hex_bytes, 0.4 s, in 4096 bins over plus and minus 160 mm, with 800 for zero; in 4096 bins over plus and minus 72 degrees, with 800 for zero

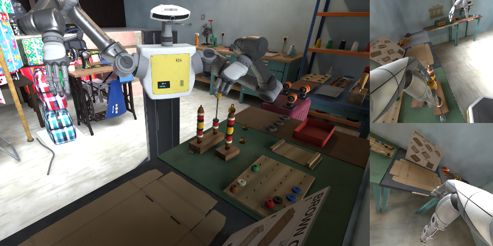R -411 227 731, 0 100 0, 34 0 -94, 104, tips 9 -10 133, 25 112 135, 7 113 135, -11 113 131. L 142 289 854, -29 93 21, 59 0 81, 12, tips 17 -31 122, 18 -71 123, 7 -49 68, -12 -47 60. Base. Camera 1305, 1 44 90, 100 -1 0

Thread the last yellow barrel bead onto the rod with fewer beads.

8008008008008008000008008008008008008008008008008008008007D17FE84F800800800FFF800800800800800800800800800800800800800800800
